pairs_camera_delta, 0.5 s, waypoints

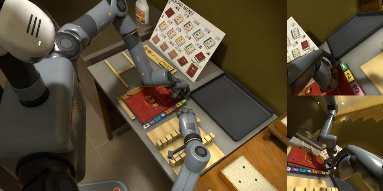R 154 101 1043, -3 -4 100, -6 -100 -4, 12, tips 17 32 123, 25 61 125, 6 61 124, -14 61 121. L 180 5 1265, 2 62 79, -83 45 -34, 4, tips 15 -31 108, 25 -58 109, 6 -45 63, -14 -43 56. Base. Camera 1042, -1 -61 -79

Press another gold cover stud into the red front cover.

R: position x=+0 y=+0 z=+1 grip=-1 thumb thumb_x=+0 thumb_y=+0 thumb_z=+0 index index_x=+0 index_y=+1 index_z=+0 middle middle_x=+0 middle_y=-2 middle_z=+0 ring ring_x=+0 ring_y=-1 ring_z=+0 | L: position x=+0 y=-7 z=-10 grip=+5 thumb thumb_x=+0 thumb_y=+4 thumb_z=+0 index index_x=+0 index_y=-4 index_z=+0 middle middle_x=+0 middle_y=+0 middle_z=+0 ring ring_x=+0 ring_y=+0 ring_z=+1 | base forward=+0 left=+0 turn_left=+0.0
